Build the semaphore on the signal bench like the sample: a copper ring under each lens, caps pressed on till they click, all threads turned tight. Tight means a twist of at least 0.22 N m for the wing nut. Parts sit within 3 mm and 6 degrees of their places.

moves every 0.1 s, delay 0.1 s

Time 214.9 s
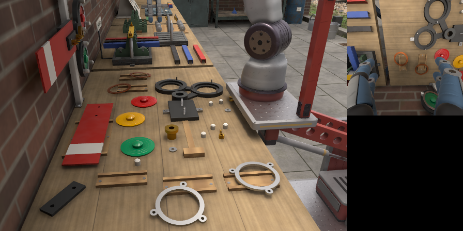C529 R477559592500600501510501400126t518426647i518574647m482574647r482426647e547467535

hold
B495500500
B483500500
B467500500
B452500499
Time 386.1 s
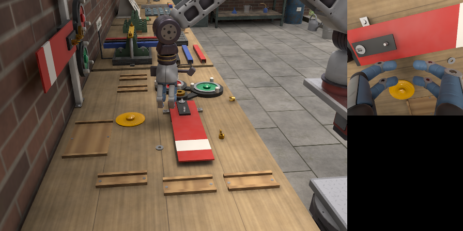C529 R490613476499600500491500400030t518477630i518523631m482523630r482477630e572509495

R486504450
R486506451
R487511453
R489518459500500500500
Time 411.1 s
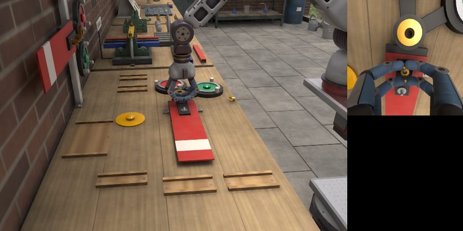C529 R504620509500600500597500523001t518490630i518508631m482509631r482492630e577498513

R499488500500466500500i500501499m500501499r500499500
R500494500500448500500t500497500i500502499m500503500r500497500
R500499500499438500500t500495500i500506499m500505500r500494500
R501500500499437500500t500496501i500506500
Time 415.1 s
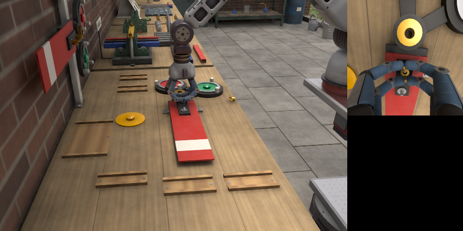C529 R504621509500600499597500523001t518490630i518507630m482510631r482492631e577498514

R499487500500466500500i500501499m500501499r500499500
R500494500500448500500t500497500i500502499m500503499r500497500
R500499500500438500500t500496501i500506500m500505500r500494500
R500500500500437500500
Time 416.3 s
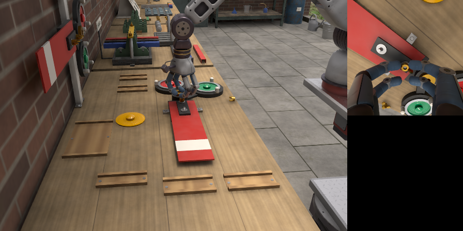C529 R504616509499600500417499556014t518485630i518515630m482515631r482485630e579496513

R500500500499436500500
R500502500500440500500t500502500i500498500m500498500r500502500
R500507500500462500500t500505500i500495500m500495500r500505500
R500513500500487500500
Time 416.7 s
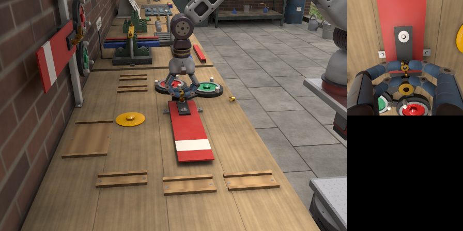C529 R504617509500600500403500475011t518486630i518514631m482514631r482486630e578497514

R500513500500503500500t500504500i500495500m500495500r500505500
R500508500500513500500t500503500i500495500m500495500r500505500
R500503500500532500500t500498500i500495500m500495500r500505500
R500501500500551500500t500499500i500499500m500499500r500501500
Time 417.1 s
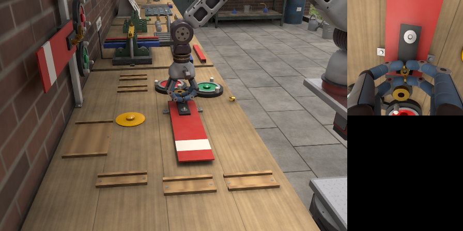C529 R504621509500600500402500483001t518491630i518508631m482508631r482491631e577498514

R500502500500562500500t500503498i500495496m500494496r500506496
R500502500500564499500t500509495i500490492m500488491r500511492
R500501500500564499500t500511494i500487491m500484489r500515490
R500500500501564500500t500509495
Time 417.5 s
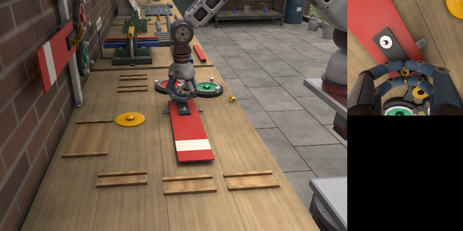C529 R504621509500600499421501562000t518491629i518506629m482508630r482492630e577499514

R500500499501564500500
R500500499501564500500
R500500499500564500500
R499500499500564500500
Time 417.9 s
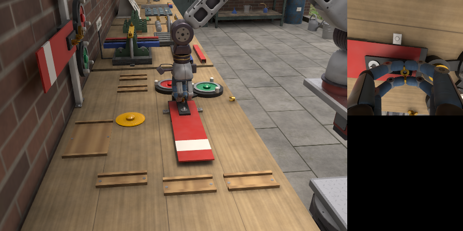C529 R504621509499600500499500600000t518491629i518507629m482508630r482493630e577498513

R499500500500564499500
R499500499500564499500
R499500499500564500500
R499500499500560500500t500506496i500489494m500488492r500511493
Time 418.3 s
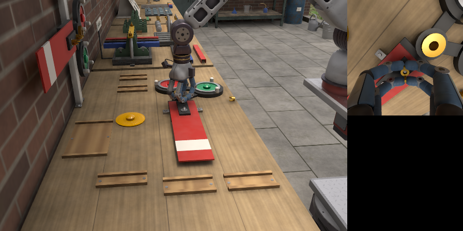C529 R504621509500600500584501555000t518492629i518507629m482508630r482493630e577499514

R499498499500539500500t500502499i500496498m500495498r500504498
R499496499t500499500i500499500m500500501r500499500
R499490499500497500500i500501500m500501500
R499486500500486500500t500499499
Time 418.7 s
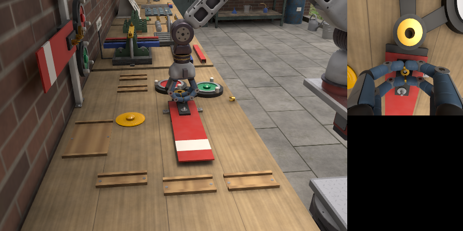C529 R504620509500600500597500525002t518490630i518508631m482509632r482491631e577498514

R499487500500467500500i500501499m500501499r500499500
R500494500500449500500t500497500i500502499m500503499r500497500
R500499500500438500500t500495501i500506500m500505500r500494500
R500500500500436500500t500496501m500505500
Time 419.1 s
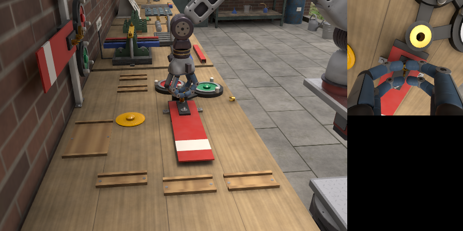C529 R504616509499600500573501569005t518488629i518510630m482511630r482490630e579496513

R500501500500436500500t500498501i500504501
R500500500499436500500
R500500500499436500500
R500500500500436500500
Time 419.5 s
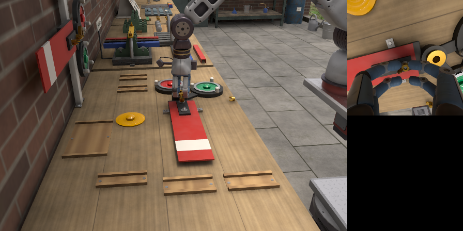C529 R504616509500600500491500600013t518485630i518515630m482515630r482486630e578496514

R501500500500436500500
R500500500500437500500
R500500501499437500500
R500500500499436500500
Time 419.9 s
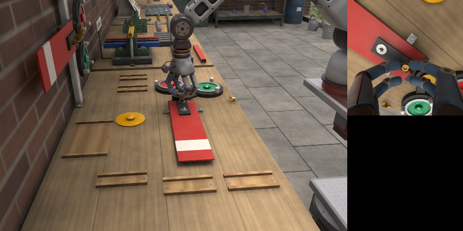C529 R504616509500600500412500547013t518485630i518515631m482515630r482485630e578496513

R500500500499436500500
R500500500500440500500
R500500500500461500500
R500500500500484500500
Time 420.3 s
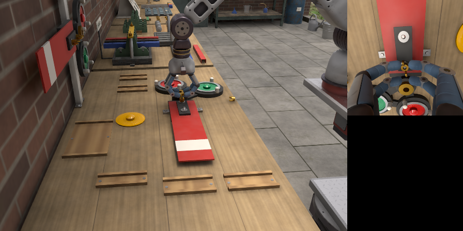C529 R504616509500600500403500475013t518485630i518515631m482515630r482485630e578497514

hold
hold
R500507500500503500500t500503500i500498500m500498500r500501500
R500514500500506500500t500506500i500495500m500495500r500505500
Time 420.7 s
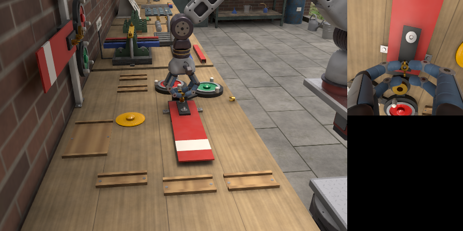C529 R504617509500600500404500470012t518486630i518514631m482515630r482486630e578497514

R500514500500509500500
R500508500500515500500t500504500i500495500m500495500r500505500
R500503500500532500500t500498500i500495500m500495500r500505500
R500502500500550500500i500495500m500495500r500505500
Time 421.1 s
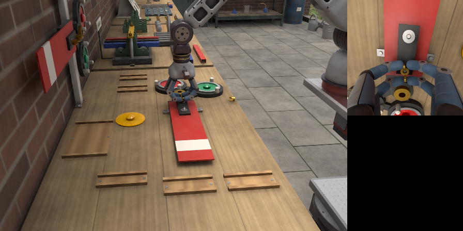C529 R504621509500600500401500486003t518491631i518509631m482510631r482491630e577499514

R500500500501560500500t500501499i500498499m500498499r500502499
R500501500501563500500t500507497i500493495m500492495r500506496
R500501499500564500500t500511494i500488491m500486490r500512491
R500500500500564500500t500510493i500487490m500485489r500514490
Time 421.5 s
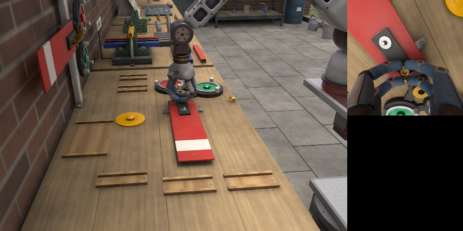C529 R504621509500600500423500564000t518490630i518506630m482508630r482493630e577499514

R500500500500563500500t500509494m500485490
R500500500501563500500
R500500499500563500500i500486491
R499500499500563499500
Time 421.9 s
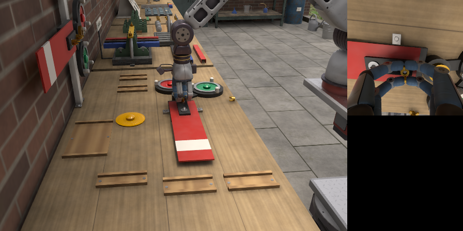C529 R504622509499600500501500600000t518491629i518507630m482508630r482493630e577499514

R499500499500563499500
R499500499501563500500
R499500499501563500500
R499499499500559500500t500506497i500489494m500489493r500511494
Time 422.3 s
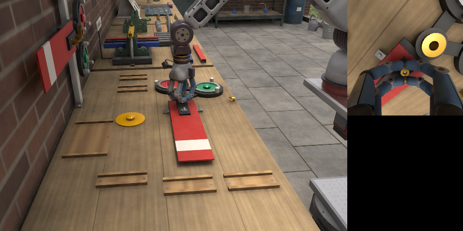C529 R504622509500600500577500563000t518491629i518507630m482508630r482493630e577499513

R499498499500539500500t500502499i500496498m500496498r500504498
R499495499t500499500i500499500m500500501r500499500
R499490499500497500500i500501500m500501500
R499485500499486500500t500499499r500499500
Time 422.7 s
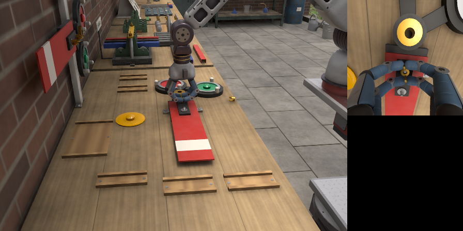C529 R504621509500600500597500523001t518490630i518508631m482510632r482492630e577498513

R499487500499467500500i500501499m500500499r500499500
R500494500500448500500t500497500i500502499m500503500r500497500
R500499500500438500500t500496501i500506500m500505500r500494500
R500500500500436500500m500505500
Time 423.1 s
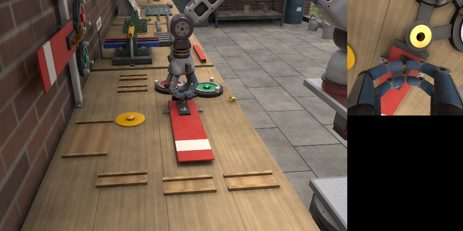C529 R504617509500600500572500569005t518488629i518510630m482511631r482490630e578497513

R500501501500436500500t500498501
R501501500500436500500
R500500500499437500500i500501500
R500500500499437500500
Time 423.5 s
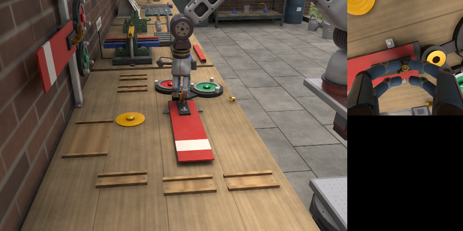C529 R504617509500600500491500600013t518486630i518514630m482515631r482486630e578497513

R500500500499436500500
R500500500500436500500
R500500500500436501500
R500500500499436500500
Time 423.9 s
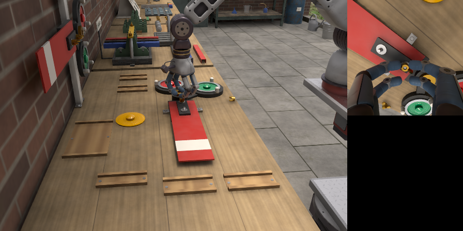C529 R504617509500600500417500556013t518485631i518515630m482515631r482486630e578497513

R500500500499436500500
R500501500500441500500t500502500i500499500m500498500r500501500
R501507500500462500500t500505500i500495500m500495500r500504500
R500513500500486500500t500505500m500495500
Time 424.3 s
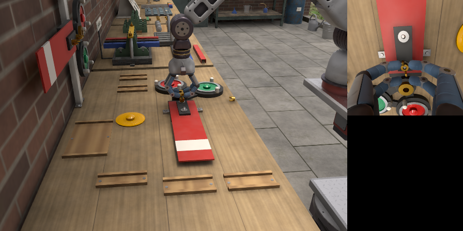C529 R504617509500600500403500475012t518487631i518514630m482514631r482486630e578497513

R500513500500503500500t500504500i500495500m500495500r500504500
R500508500500513500500t500503500i500495500m500495500r500505500
R500503500500533500500t500498500i500495500m500495500
R499502500500551500500i500495500m500500499r500505500
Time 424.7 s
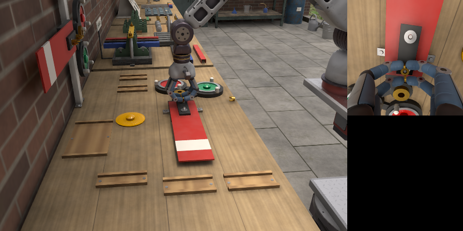C529 R504621509500600500402500482001t518491631i518508631m482509631r482491630e577499513

R500501500500562500500t500504497i500496497m500495496r500504497
R500501500500564500500t500509494i500492493m500488492r500509493
R500501500501564500500t500512493i500488491m500483490r500513491
R500500500501564500500i500487491m500484490
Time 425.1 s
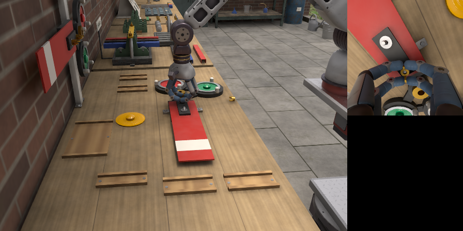C529 R504621509500600499422500562000t518491629i518506630m482508630r482492629e577499513

R500500500500564500500t500509495r500514491
R500500499500564500500
R500500499500564499500
R500500499500564499500
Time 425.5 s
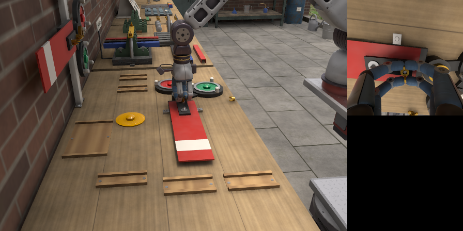C529 R504622509500600500510500599000t518492629i518507630m482508630r482492630e577499514

R500500499500564500500
R499500499501564500500
R499500499500564500500
R499500499500560500500t500507496i500489493m500488492r500511493
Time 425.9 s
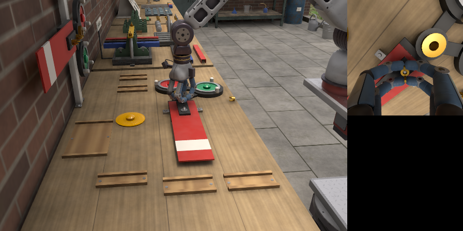C529 R504622509500600500577500563000t518492629i518507630m482508630r482492630e577499514

R499498499500539500500t500502499i500496498m500495498r500504498
R499495499t500499500i500499500m500500501r500499500
R499490499500497500500i500501500m500501500
R499486500500486500500t500499499r500499500
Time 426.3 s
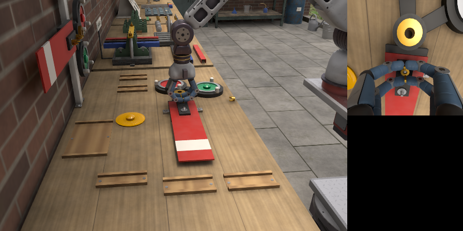C529 R504621509500600500597500523001t518490630i518508631m482509632r482491630e577498513

R499488500500466500500i500500499m500500499r500499500
R500494500500448500500t500497500i500502499m500503499r500497500
R500499500500438500500t500495501i500506500m500506500r500495500
R500500500499437500500r500495500
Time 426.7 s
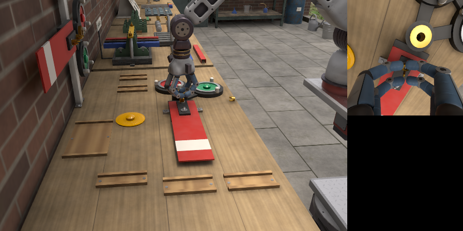C529 R504617509500600500572500569005t518489629i518510630m482510630r482490630e578497513

R500500500499436500500
R501500500500436500500
R501500500500436500500
R500501500500436500500
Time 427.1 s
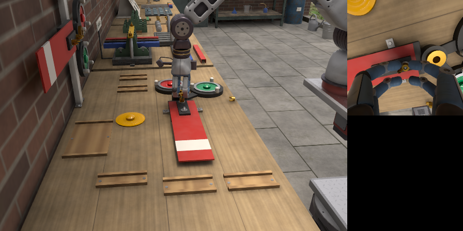C529 R504617509500600500491500600013t518485630i518515630m482515631r482485630e578497513

R500500500499436500500
R500500500499436500500
R500500500499437500500
R500500500500437501500
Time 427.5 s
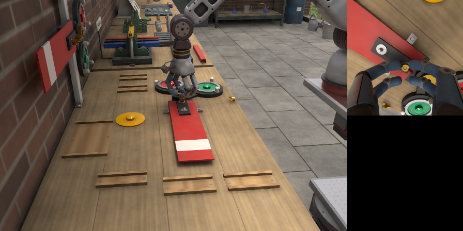C529 R504617509500600500417500556013t518485630i518515630m482515631r482485630e578497514

R500500500500436501500
R500500500500440500500
R499500500500461500500
R500500500500484500500
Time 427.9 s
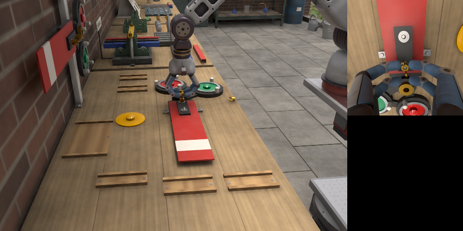C529 R504617509500600500403500475013t518485630i518515630m482515631r482485630e578497513

hold
hold
R500500500500501500500
R500500500500505500500
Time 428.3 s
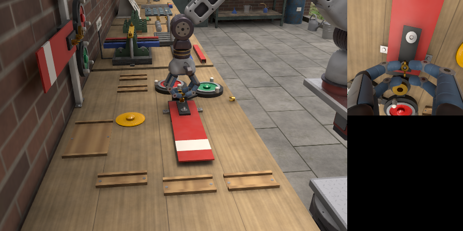C529 R504617509500600500405500470013t518485630i518515630m482515631r482485630e578496513

R500500500500520500500
R500500500500537500500
R500500500500547500500
R500500500500549500500
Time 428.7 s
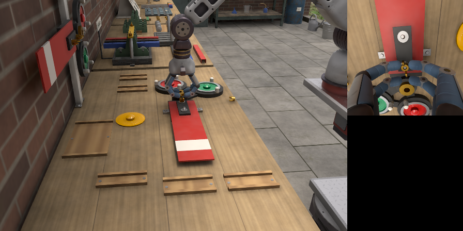C529 R504617509500600500401500512013t518485630i518515630m482515631r482485630e578496513

R500500500500549500500
R500500500500548500500
R500500500500548500500
R500501500500546500500t500502500i500499500m500498500r500501500
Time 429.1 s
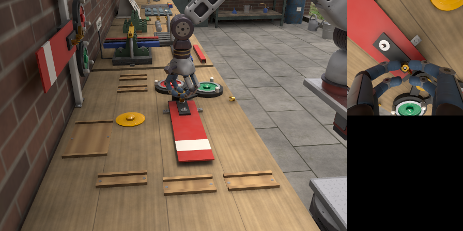C529 R504617509499600500430500572013t518485630i518515630m482515631r482485630e579496514

R500507500500531500500t500505500i500495500m500495500r500504500
R500513500500514499500t500505500m500495500
R500513500t500504500i500495500m500495500r500504500
R500508500t500503500i500495500m500495500r500504500
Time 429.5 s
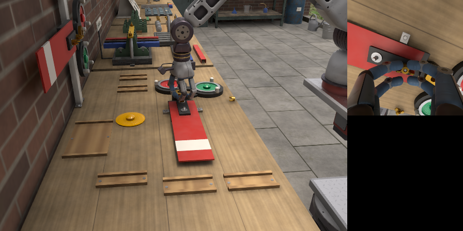C529 R504621509500600499454501589003t518491630i518509630m482509631r482490630e577499514

R500503500t500503500i500495500m500495500r500504500
R500502500500501500500t500503500i500495500m500496500r500504500
R500500500500505500500t500504500m500497500r500504500
R500500500500510500500t500503498i500494496m500494496r500506497
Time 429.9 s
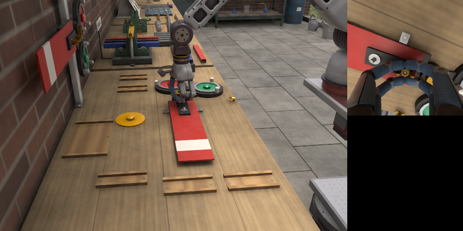C529 R504622509500600499458501591000t518494631i518506631m482506631r482493631e576499513

R500500500500520500500t500502498i500496497m500495497r500504498
R500500500500530500500i500495497
R500500500501535500500t500502499i500496498
R500500500501535500500
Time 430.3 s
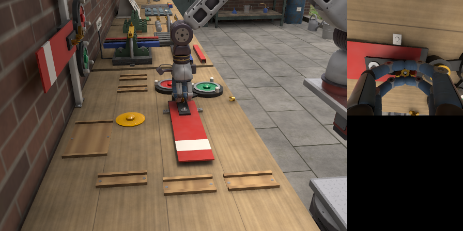C529 R504622509500600500491500600000t518493630i518506630m482505631r482493630e576499514

R500500500500535500500t500502499m500496498
R500500500500536500500r500502498
R500500500500536500500t500501499i500497498
R500500500500535500500m500497498
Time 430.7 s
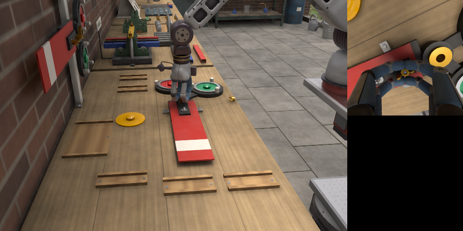C529 R504622509500600500540501592000t518493630i518506631m482505631r482493630e576499513

R500500500500535500500r500502499
R500500500501536500500
R499500500501536500500
R499500500500534500500
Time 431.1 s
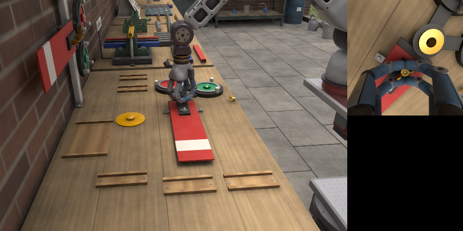C529 R504622509500600500582500557000t518493630i518505630m482505631r482493630e576499513

R500500500500528500500
R500499500500522500500
R500500500500518500500
R500500500500516500500r500502499
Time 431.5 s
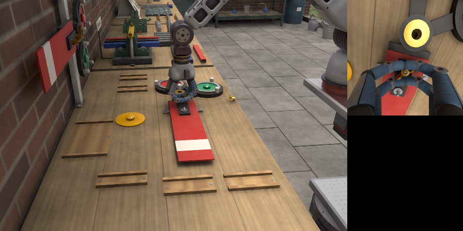C529 R504622509499600500595501532000t518493630i518505630m482505631r482493630e577499513

R500500500500511500500t500501499
Rm500498498
hold
hold
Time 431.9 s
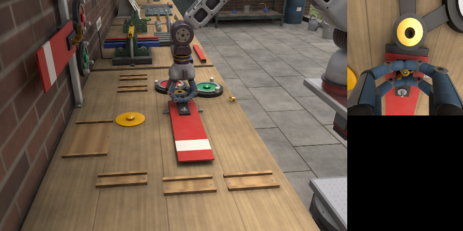C529 R504622509499600500597501522000t518492630i518505630m482506630r482493630e577499514

Rt500500499i500499499m500499499r500500499
R500499500t500497500i500504500m500504500r500496500
Rt500493500i500509500m500509500r500491500
Rt500492501i500511501m500510501r500491501
Rt500495501i500510501r500492502
Ri500507501m500503500
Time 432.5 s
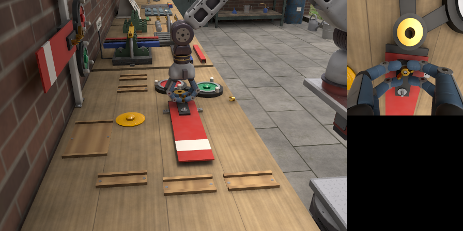C529 R504621509499600500597501523013t518484631i518514630m482515631r482486630e577499514

R500499500i500505501r500496501
R500497500r500497501
R500493500
R500488500t500501500i500501501r500499501
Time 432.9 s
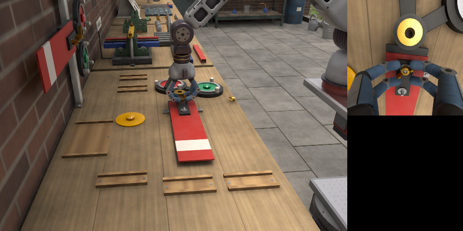C529 R504620509499600500597501523018t518484631i518518631m482516630r482483631e577498514

R500487500500488500500i500499500m500499500r500501500
R500492500500467500500i500498500r500502500
R500498500500450500500i500497499r500502499
R500500500500443500500
